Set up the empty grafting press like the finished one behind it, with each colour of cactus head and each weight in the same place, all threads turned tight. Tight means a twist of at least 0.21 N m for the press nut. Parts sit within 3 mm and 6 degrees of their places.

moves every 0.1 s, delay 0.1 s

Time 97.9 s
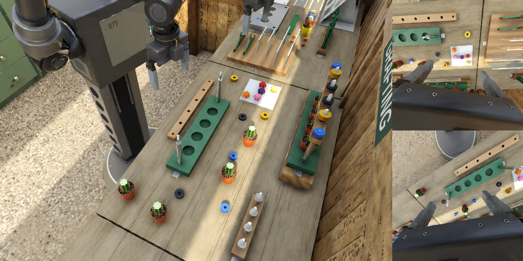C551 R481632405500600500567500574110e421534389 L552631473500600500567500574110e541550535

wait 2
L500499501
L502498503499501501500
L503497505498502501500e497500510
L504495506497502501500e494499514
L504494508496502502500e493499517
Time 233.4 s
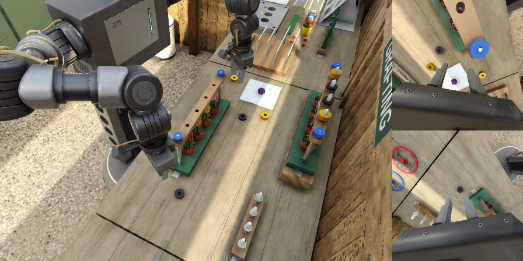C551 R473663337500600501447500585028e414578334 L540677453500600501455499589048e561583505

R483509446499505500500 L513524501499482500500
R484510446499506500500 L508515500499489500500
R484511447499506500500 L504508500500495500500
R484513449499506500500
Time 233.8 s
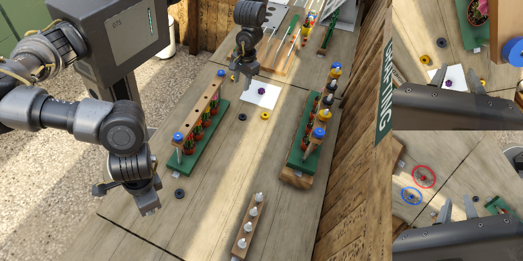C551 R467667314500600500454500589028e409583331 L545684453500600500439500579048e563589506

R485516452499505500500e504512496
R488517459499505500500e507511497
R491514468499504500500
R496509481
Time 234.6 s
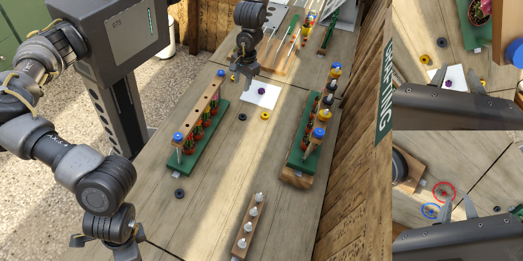C551 R460675294500600500461500592028e412589329 L544684453500600500439500579048e563590506

hold
B500500504
B500500516
B500500534
R502499502 L501500502500499500500 B500500550
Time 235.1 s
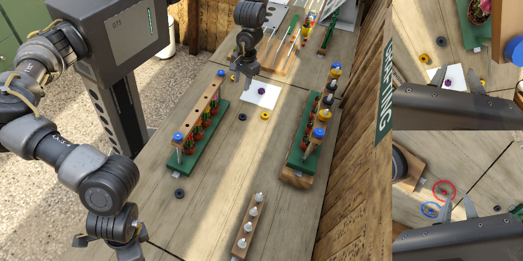C551 R466675295501600500458500591028e419589329 L545684457500600500437500578048e562589512

R503499502 L502501503 B500500561
R503499502 B500500566
L500500501 B500500567
L499499500 B500500564
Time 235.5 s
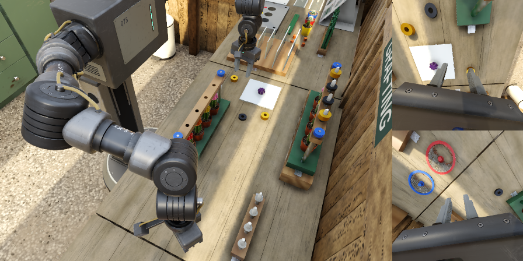C551 R500675307500600500442500582028e448589332 L548684481500600500423500564048e553590539

B500500555
B500500541
R499500499 L500500499 B500500524
R498500498
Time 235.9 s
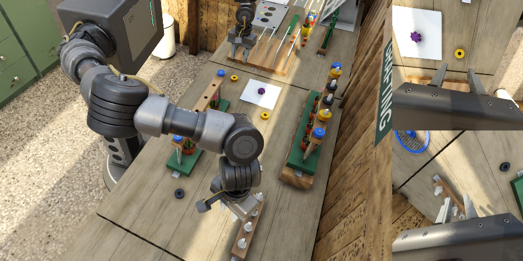C551 R525675321500600500431500572028e467589337 L546684500500600500415500552048e545590556

R497501497 L499499497
hold
hold
hold
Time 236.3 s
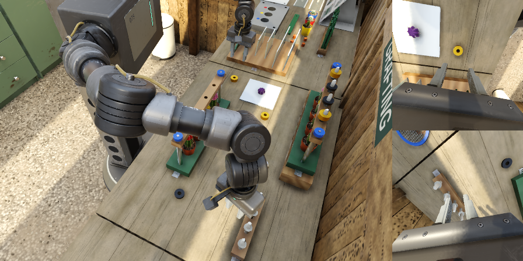C551 R525676320500600500431500572028e467589336 L546684499500600500414500552048e545590555

R501500499
R502503493500499500500
R505508482500497500500e511512503
R508512473500496500500e517519505
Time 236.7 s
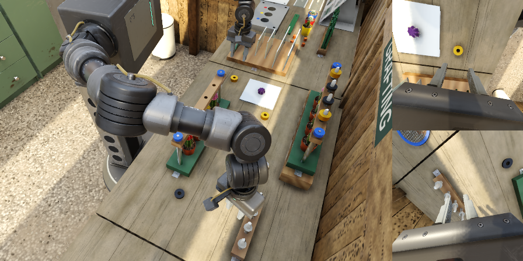C551 R525676319500600500430500571028e469591337 L546684500500600500414500552048e545590555

R510515468500496500500e525523510
R510515469500496500500e529526514
R508510479499497500500e524523513
R504504489499498500500e513512508
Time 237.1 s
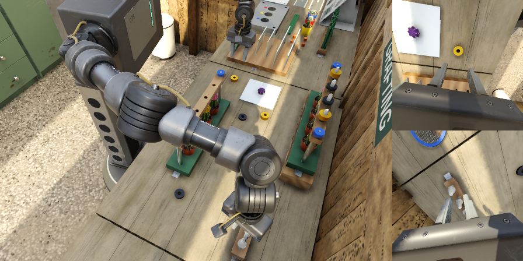C551 R529682306500600501426500567028e479601342 L546684500500600500414500552048e545589555

R501501496
hold
hold
hold
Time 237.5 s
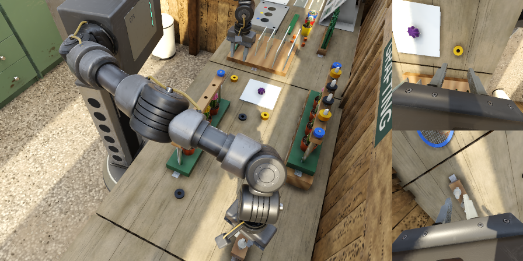C551 R530683305500600500425500566028e480602343 L546684500500600500414500552048e545590555

hold
R500501500
R500504500
R501512501
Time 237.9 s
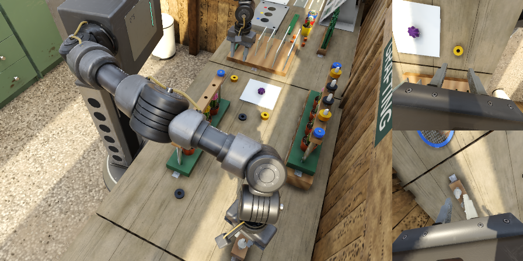C551 R530683305500600500425500566028e481603343 L546684500500600500414500552048e545590555

R502519501
R502523501
R501521500
R501515500
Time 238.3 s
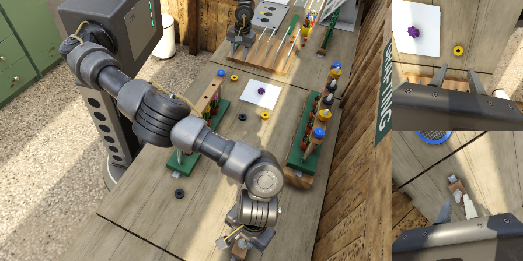C551 R531691305500600500425500566028e482608343 L546684500500600500414500552048e545590555

R500508500e503511502
Re502506501
hold
hold
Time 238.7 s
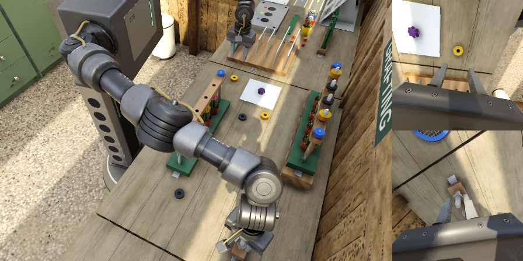C551 R531694305500600500425500566028e482611343 L546684500500600500414500552048e545589555

R500500500500500500472
hold
hold
hold
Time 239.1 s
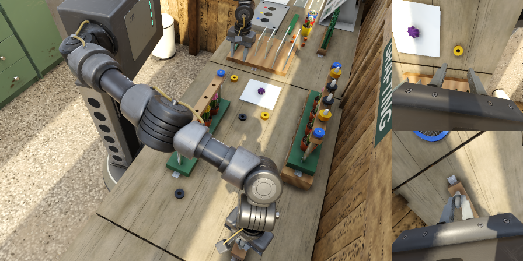C551 R531694305500600500425500566012e482611343 L546684500500600500414500552048e545590555

hold
hold
R499497501
R499492501
R500481500
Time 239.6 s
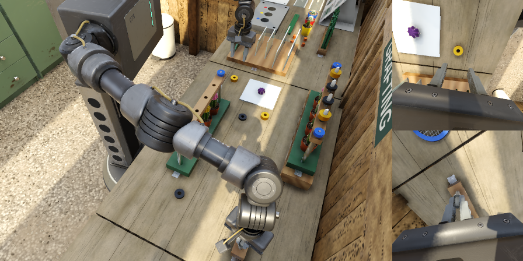C551 R531693305500600500425500566011e482610343 L546684500500600500414500552048e545590555

R499470502
R496460509500497500500
R492456517500494500500
R486461530501489500500
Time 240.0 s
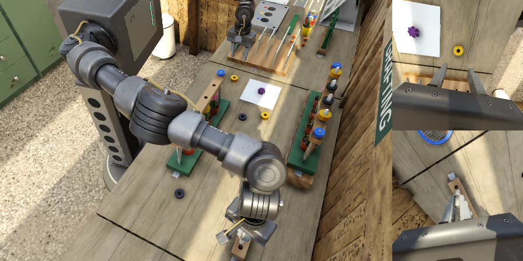C551 R530678308500600499423501563011e477599341 L546684500500600500414500552048e545590555

R481470541501485500500e461468482
R478478547500483500500e461470485
R477482550500483501500e467476490
R476483553501482501500e473479494
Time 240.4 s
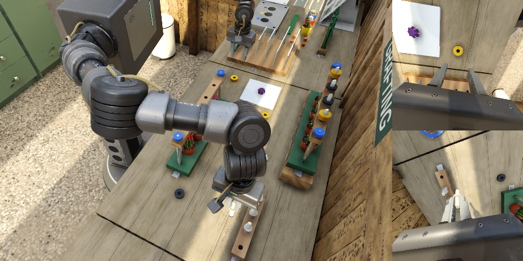C551 R521667326501600499410501544011e461586334 L546684500500600500414500552048e545589555

R477483553501482501500e478478499
R476483552501482501500e482479501
R476483552501482501500e486482502
R476484551501482501500e489485503
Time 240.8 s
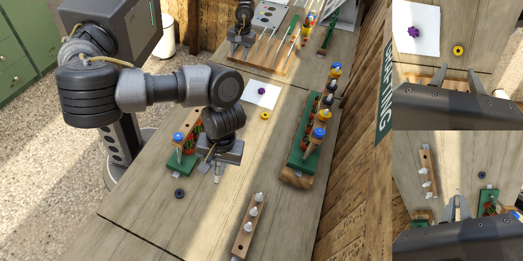C551 R511660348501600499402501519011e453578334 L546684500500600500414500552048e545589555

R477484551501482501500e493485505
R477484552501482501500e495479510
R477484552501482501500e497474514
R477485552501482501500e500476515
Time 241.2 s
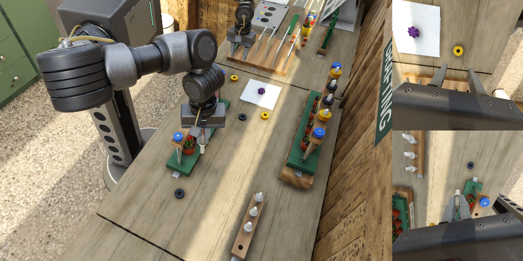C551 R502653369501600499400501493011e450569338 L546684500500600500414500552048e545590555

R478487551501483501500e504480515
R480492543501485501500e506485513
R484496534501488501500e507489511
R490499523501493501500e506494508
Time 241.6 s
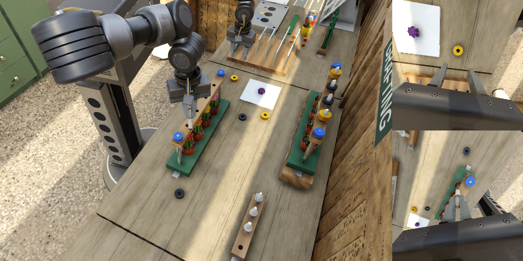C551 R493649387501600499404501472011e452562343 L546684500500600500414500552048e545589555

R495501512501496501500e504498505
R499501505
hold
hold
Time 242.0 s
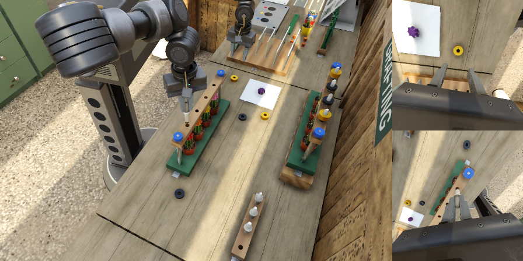C551 R492650390500600500405500468011e453562345 L546684500500600500414500552048e545590555

hold
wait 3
R500502501
R501504501
R501508501
